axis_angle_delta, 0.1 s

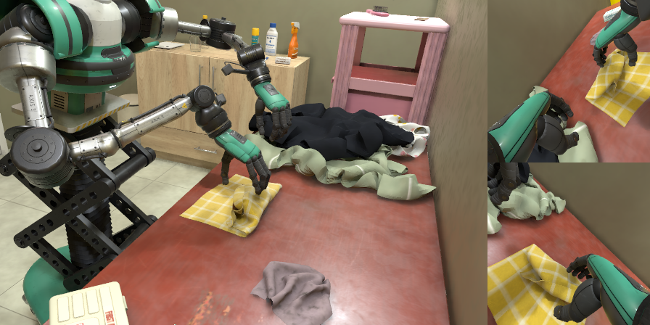R 530 -130 804, 0 0 -100, 100 5 0, 69, tips 15 5 125, 21 89 126, 4 89 125, -13 90 122, -28 91 108. L 536 85 855, -1 0 -100, -86 52 1, 30, tips 15 -25 124, 21 -69 125, 4 -69 125, -13 -70 122, -27 -72 109. Base. Camera 742 -926 1234, -24 88 -42, 96 28 5

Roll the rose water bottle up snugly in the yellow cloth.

right position: 1.4 -0.1 0.6; rotation: 0.03 0.20 -0.98 2.3; gripper: 6.9; thumb: 0.0 0.0 0.0; index: 0.0 0.0 0.0; middle: 0.0 0.0 0.0; ring: 0.0 0.0 0.0; little: 0.0 0.0 0.0
left position: 0.0 0.0 0.0; gripper: 2.9; index: 0.0 0.0 0.0; ring: 0.0 0.0 0.0; little: 0.0 0.0 0.0
base: 0.0 0.0 0.0
